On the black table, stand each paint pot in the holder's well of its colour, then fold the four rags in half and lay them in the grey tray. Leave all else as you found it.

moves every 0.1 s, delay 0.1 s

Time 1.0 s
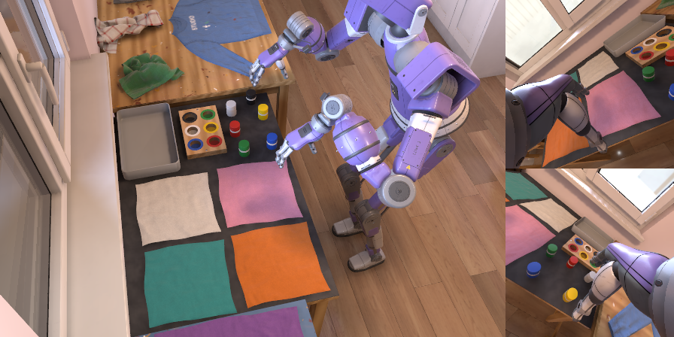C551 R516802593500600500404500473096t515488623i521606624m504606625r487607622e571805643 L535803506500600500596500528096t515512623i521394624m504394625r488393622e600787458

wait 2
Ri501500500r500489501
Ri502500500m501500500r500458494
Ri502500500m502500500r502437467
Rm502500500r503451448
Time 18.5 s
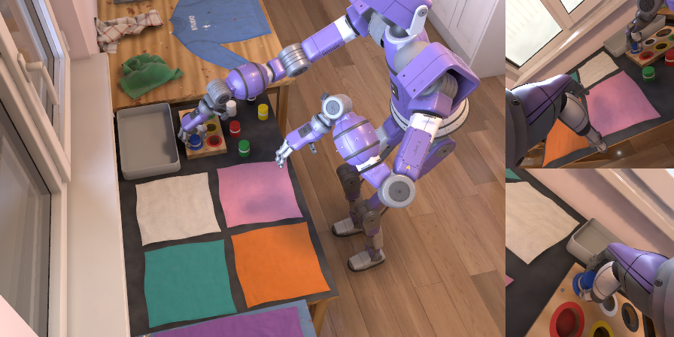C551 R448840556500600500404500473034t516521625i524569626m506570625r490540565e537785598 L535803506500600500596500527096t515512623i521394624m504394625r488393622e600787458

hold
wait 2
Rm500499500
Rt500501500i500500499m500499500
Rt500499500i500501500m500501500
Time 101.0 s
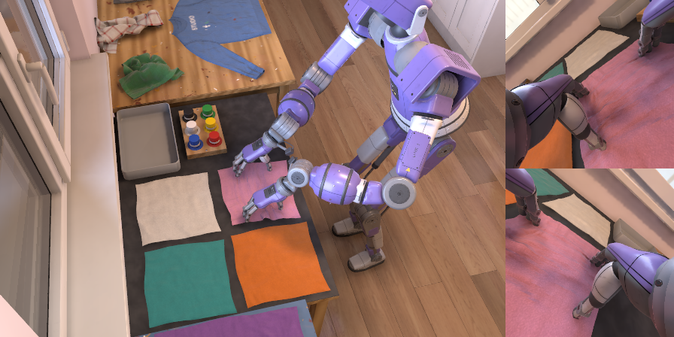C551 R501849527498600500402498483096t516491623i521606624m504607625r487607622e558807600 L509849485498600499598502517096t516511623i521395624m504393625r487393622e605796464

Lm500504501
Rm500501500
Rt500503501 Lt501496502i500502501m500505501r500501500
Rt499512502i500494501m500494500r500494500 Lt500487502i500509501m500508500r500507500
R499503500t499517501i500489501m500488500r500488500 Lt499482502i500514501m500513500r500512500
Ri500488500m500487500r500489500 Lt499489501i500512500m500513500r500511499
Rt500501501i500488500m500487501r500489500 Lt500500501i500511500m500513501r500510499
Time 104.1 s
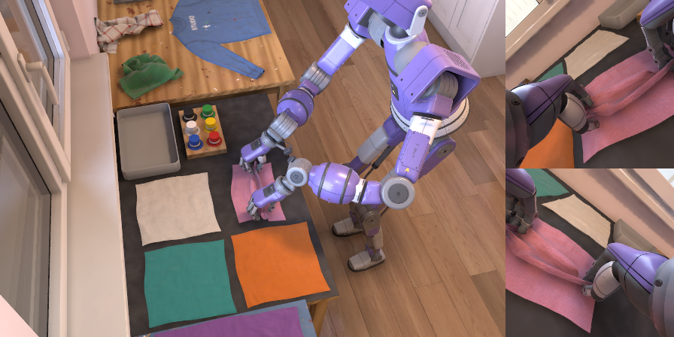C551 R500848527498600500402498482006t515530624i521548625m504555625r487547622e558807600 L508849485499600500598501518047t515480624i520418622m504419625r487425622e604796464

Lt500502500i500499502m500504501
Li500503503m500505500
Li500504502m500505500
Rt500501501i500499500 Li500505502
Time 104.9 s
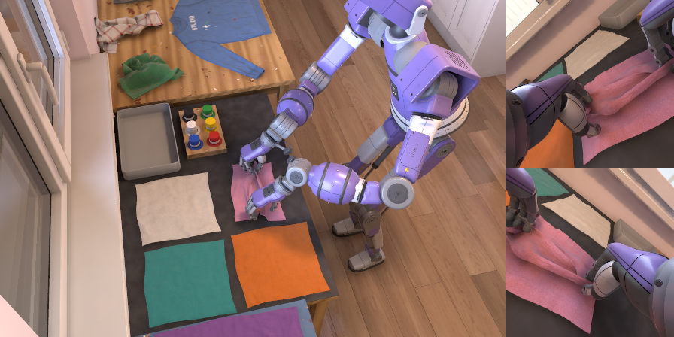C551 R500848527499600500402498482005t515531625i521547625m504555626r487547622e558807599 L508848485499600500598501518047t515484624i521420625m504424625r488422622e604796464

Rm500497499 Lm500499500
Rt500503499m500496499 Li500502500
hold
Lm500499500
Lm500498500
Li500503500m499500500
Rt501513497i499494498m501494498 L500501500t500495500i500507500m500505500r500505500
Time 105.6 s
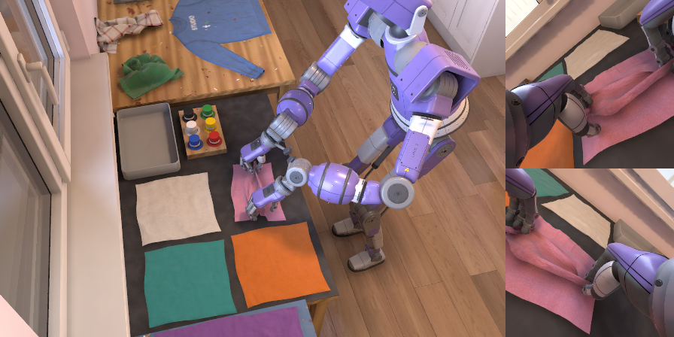C551 R500848527498600500402498482004t515531624i521546624m504553626r487547622e558807599 L508848485499600500598501518046t515484624i521424626m504423625r488422622e604796464

Rt503528489i498486493m501490495 L500502500m500505500
R501503500t505540479i497478487m501486492 Li500507500m500505500r500505500
Rt506542477i497476486m501486492 L501503500t500496500i500507499m500505500r500505500
Lt500496500i500508499m500505500r500505500
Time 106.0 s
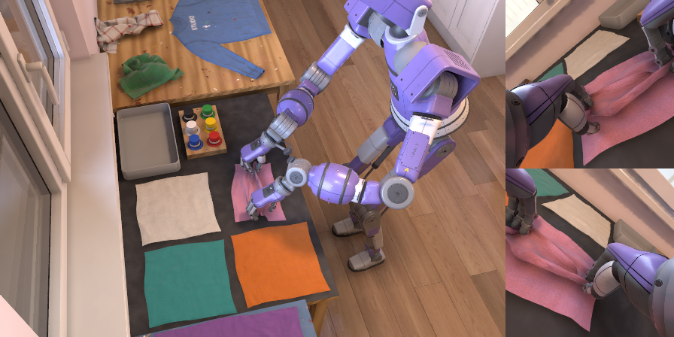C551 R500848527499600500402499482000t514535623i521546624m505550625r487547622e558807599 L508849485499600500598501518035t515479624i521430626m504428625r488428622e604796464

L501504500t500496500i500508499m500505500r500505500
Rt507540478m501486492 Lt500495500m500506500r500505500
Rm502485492 Lt500494500i500504500m500503500r500505500
L501503499i500504500m500501499r500505500
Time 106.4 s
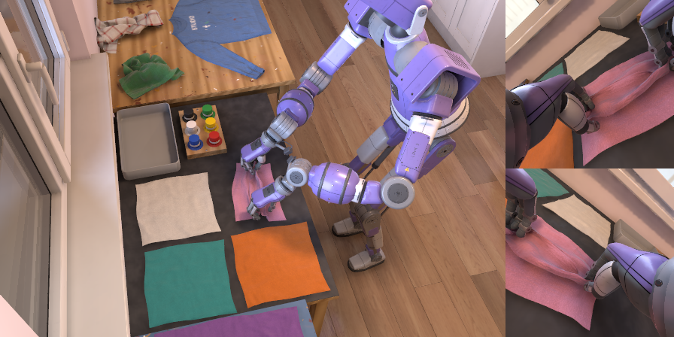C551 R500848526499600499402498482000t513537623i521547624m504551626r487547622e558807599 L508848485498600500598502518027t515476625i521438625m504430626r488434622e604796464

Lt500493499i500504500r500505500
Li500505500r500505500
R500502501 Lt500498500i500505500r500505500
Li500505500r500505500
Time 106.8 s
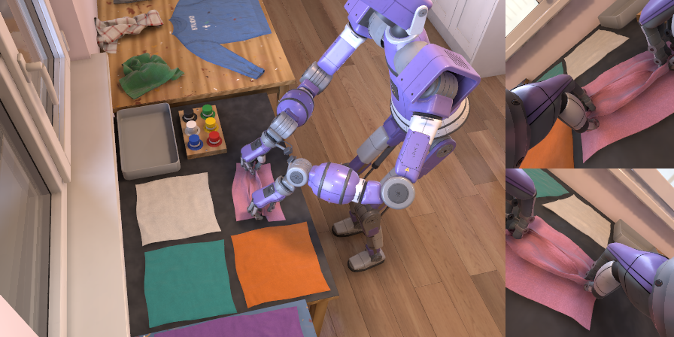C551 R500848526498600499402498482000t513537623i521547624m504551626r487547622e558807599 L508849485499600500598501518022t515474625i521443626m504431625r488441622e604796464

Li500506500r500505500
L500502500i500507499r500505500
Li500508498r500505500
L501503500t500495499i499504498r500499500
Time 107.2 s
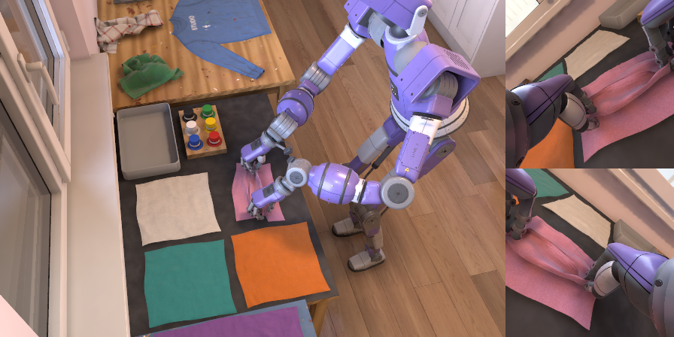C551 R500848526499600499402498482000t513538623i521547624m503551626r487547622e558807599 L508848485499600500598501518020t515474625i522447626m504431625r488446622e604796464

Lt502478494i499510496m500505499r500498500
Lt504464485i498517492m500510497
Lt505458478i498522488m501513495
Li497524487m501510496r500502500
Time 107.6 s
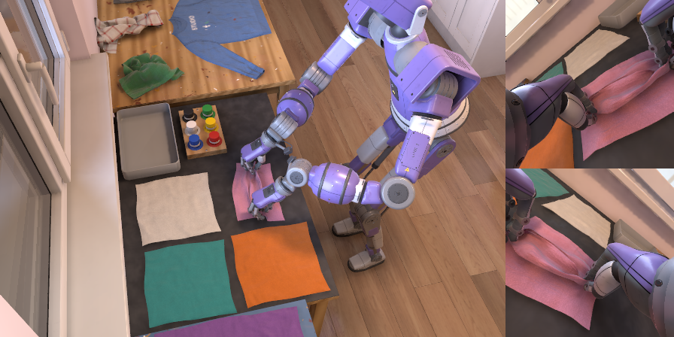C551 R500848527499600499402498482000t513538623i521547624m503551626r487547622e558807599 L508849485499600500598501518004t515463623i521451625m504438623r488445622e604796464

Lt506465480i497525486r500503500
Li497527486m500505499r500503500
Lt508468482i496527485m500506499r500503500
L500503500t508468482i496528485
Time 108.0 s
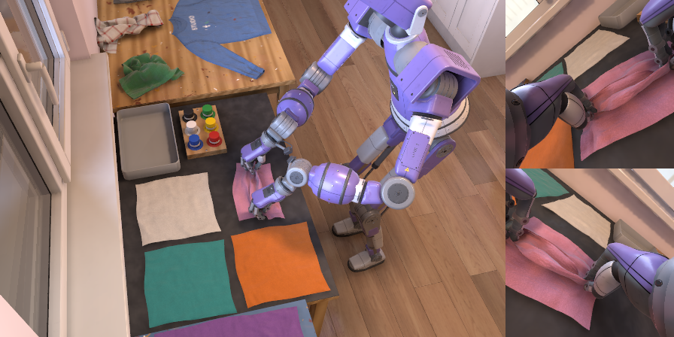C551 R500848527499600499402498482000t513538623i521547624m503551626r487547622e558807599 L508849485499600500598501518000t512457621i522451625m504442622r488448622e604796464

Lt508467481m500507498r500503500
Lt508467481m500508498
Lr500502500
R499503500 Lt508466480
hold
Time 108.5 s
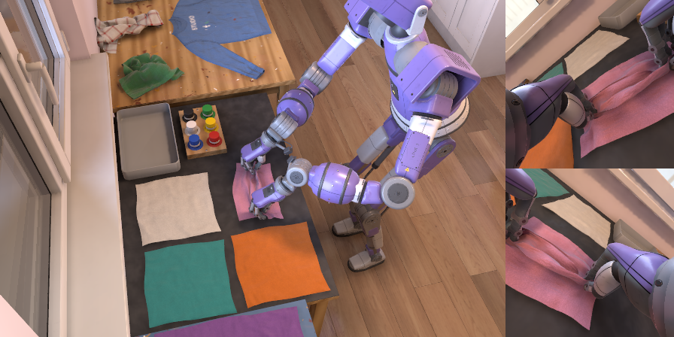C551 R500848526499600499402498482000t513538623i521547624m503551626r487547622e558807599 L508848485499600500598501518000t512456621i522452625m504442623r488452622e604796464

L500503499m501508497
R500503501 L500502499r500501500
hold
L500503500
R500502501
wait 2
L501502500
R499501500 L501501500
R499500500 L500500500
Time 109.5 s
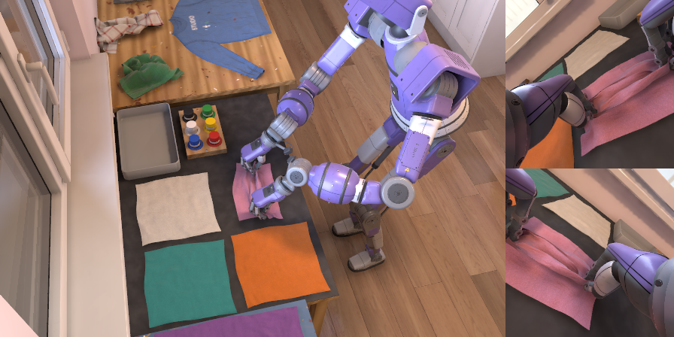C551 R500848527499600499402498482000t513538623i521547624m503551626r487547622e558807599 L508848485499600500598501518000t512456621i522452625m504442623r487452622e604796464

R500496501 L500497500
R500492501 L500493499m500509496
R499489501 L500488499
R499486500 L500485499
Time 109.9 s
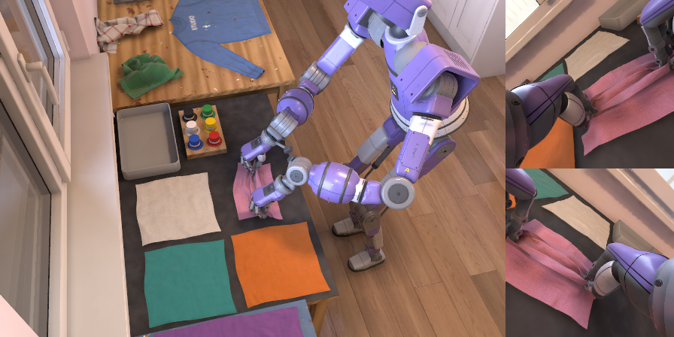C551 R500846527499600500402499482000t513538623i521547624m504550626r487547622e558807600 L508846485499600500598501518000t511455621i521452625m504442624r488453622e604795464

R499484500 L500484499
R499484500 L500485499
R499484500 L500485499
R500484501 L500484499
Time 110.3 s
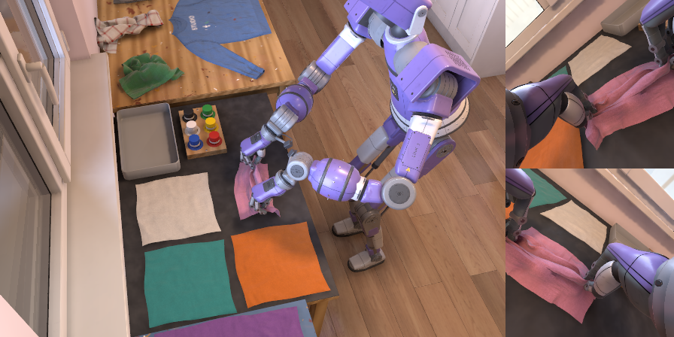C551 R500839527499600499402499482000t513538623i521547624m504550626r487547622e556806599 L508840485499600500598501518000t511455621i521452625m504442624r488453622e603794462

R500484501 L500484499
R500485501 L500484500
R500484500 L500484500
R500484500 L500484499
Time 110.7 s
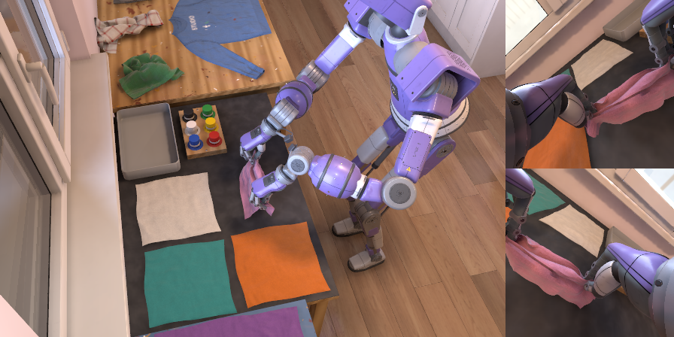C551 R500832527499600499402499482000t513538623i521547624m504550626r487547622e554804598 L508832485499600500598501518000t511455621i521452625m504442624r488453622e602791460

R500484501 L500485499
R500484501 L500485499
R499484501e493494499 L500484499
R499484500e492493499 L500484499
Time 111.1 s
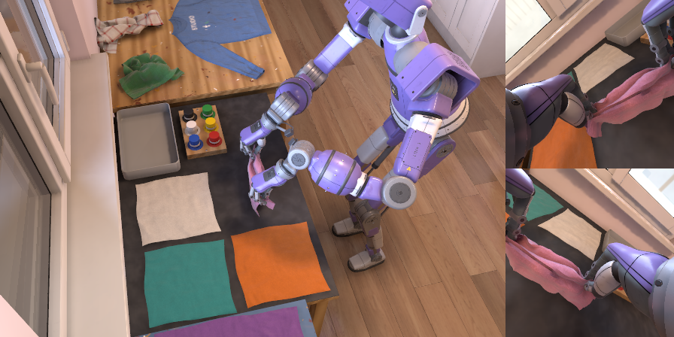C551 R500825527499600499402499482000t513538623i521547624m504550626r487547622e553803598 L508826485499600500598501518000t511455621i521452625m504442624r488453622e601789459

R499485500 L500484499
R500486501 L501486499
R500487501 L500487499
R500489501 L500489499
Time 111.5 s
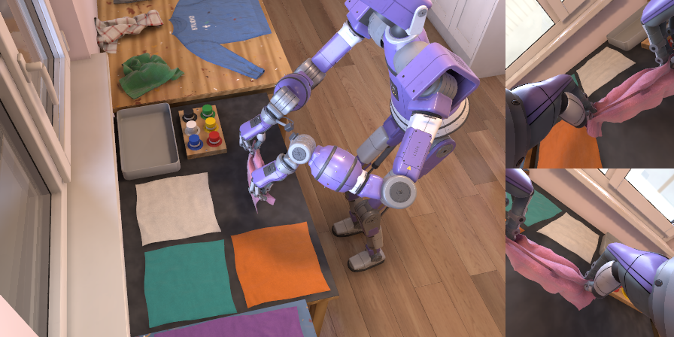C551 R500820527499600499402499482000t513538623i521547624m504550626r487547622e551801597 L508821485499600500598501518000t511455621i521452625m504442624r488453622e601788458

R500493501 L500493499
R499496500 L500496499
hold
hold
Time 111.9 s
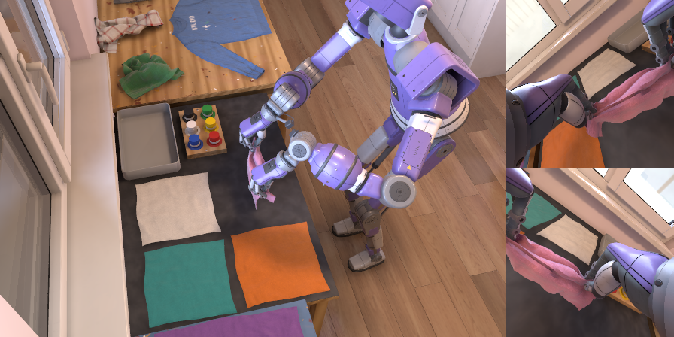C551 R500817527499600499402499482000t513538623i521547624m504550626r487547622e550800596 L508818485499600500598501518000t511455621i521452625m504442624r488453622e600787458

R500500501
hold
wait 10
R498501501 L499501499
R497501500 L497501499
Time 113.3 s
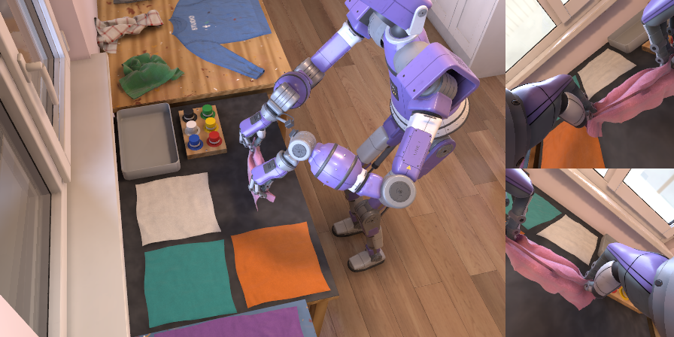C551 R500817527499600499402499482000t513538623i521547625m504550626r487547622e550800596 L508818485499600500598501518000t511455621i521452625m504442624r488453622e600787458

R494502500 L494501499
R491502499 L491502498
R487503498 L488503497
R485503497 L486503497
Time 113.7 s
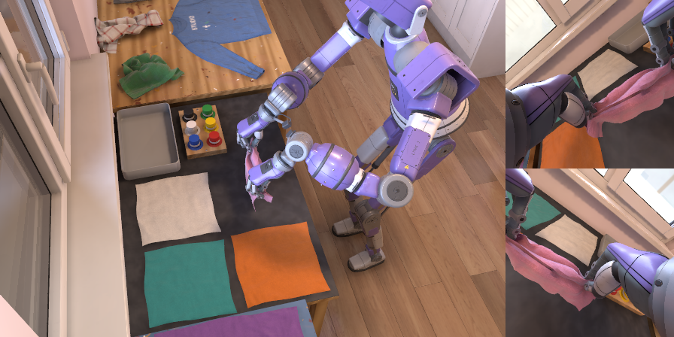C551 R497818526499600500402499482000t513538623i521547625m504550626r487547622e549799596 L505818484499600500598501518000t511455621i521452625m504442624r488453622e598787459

R484503497500500499500 L484503497500500499500
R484503497 L483503497
R483503497 L483503497
R483504497 L484503497
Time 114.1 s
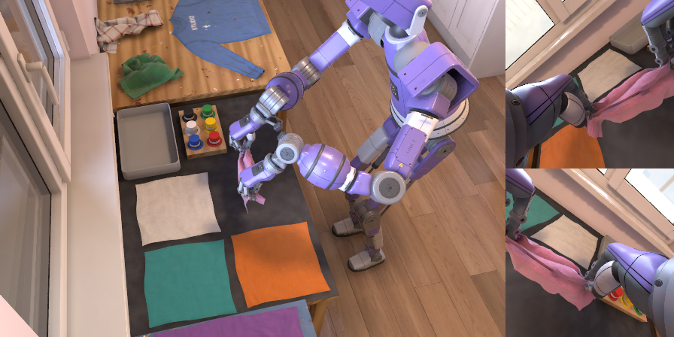C551 R491819525500600500402500482000t513538623i521547625m504550626r487547622e547797594 L499819483500600500598500518000t511455621i521452625m504442624r488453622e593786461

R484503497500500500500 L484503497e488496505
R485505497 L484504498e488496505
R488509497 L488508498500500500500
R492513499 L493512499
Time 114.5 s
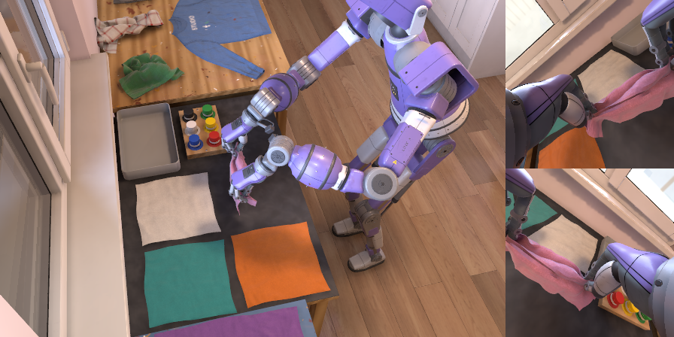C551 R484821524500600500402500482000t513538623i521547625m504550626r487547622e545794591 L492821482501600500598499518000t511455621i521452625m504442624r488453622e587785464

R497515500500500500500 L498515499
R501516500 L502516500
R505515501 L505515501
R508514502 L508514502
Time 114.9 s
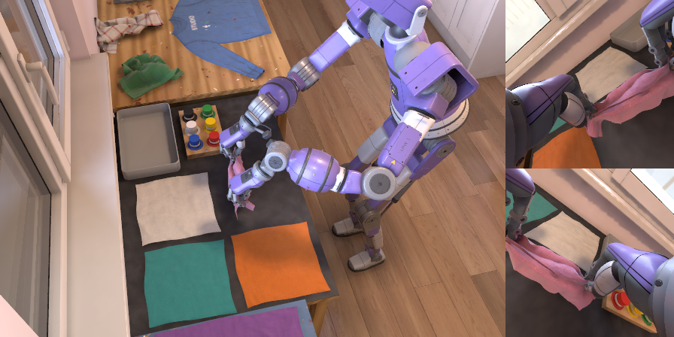C551 R484827524501600500402501482000t513538623i521547625m504550626r487547622e546795591 L492827482500600500598499518000t511455621i521452625m504442624r488453622e588787465

R511511502 L511511502
R514510503 L514510503
R514509503 L514508502
R513509503 L513509503
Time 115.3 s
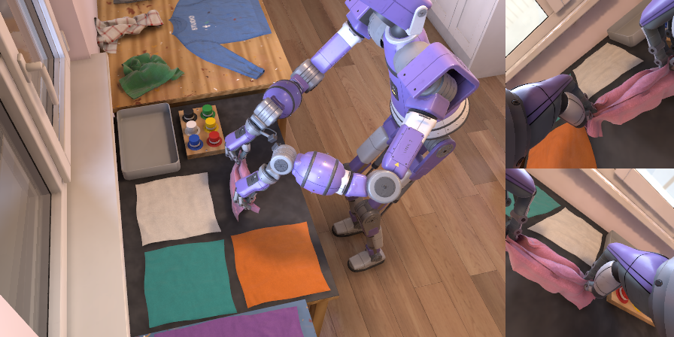C551 R488831525500600500402500482000t513538623i521547625m504550626r487547622e549798593 L497831483500600500598500518000t511455621i521452625m504442624r488453622e592789465

R511511502e504505506 L511511502
R508513501 L509514501
R505516501 L505515501
R503517501 L502516500
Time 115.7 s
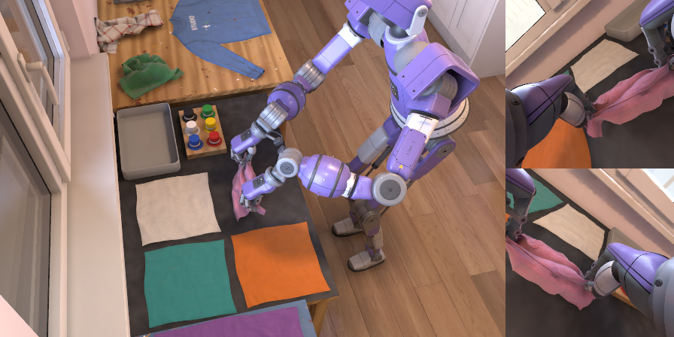C551 R493837525500600500402500482000t513538623i521547625m504550626r487547622e552802596 L501837484500600500598500518000t511455621i521452625m504442624r488453622e597792464

R503516501 L502516500
R505515501 L505516501
R508514502 L509514502
R510512502 L511512502
